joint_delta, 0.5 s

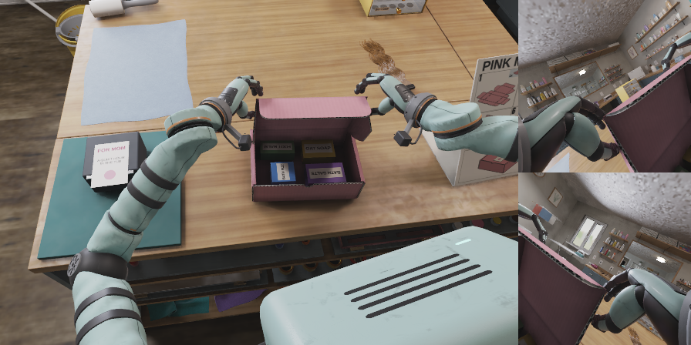R joints 96 82 -89 115 29 -29 110, 601 -183 1056, 44 42 -79, 84 12 53, 29, tips 7 19 104, 17 61 105, 3 61 105. L joints 59 36 -25 102 58 -64 54, 622 43 1057, 35 -50 -79, -80 28 -53, 31, tips 8 -17 104, 18 -60 106, 4 -60 105. Torso joints 212. Base. Camera 105 112 1606, 53 -8 -84, -13 -99 1

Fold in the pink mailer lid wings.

R362529584627311382651502t512498501i501500500 L387497509634381526525498t510498501i500500500m501500500 T498 B500500500
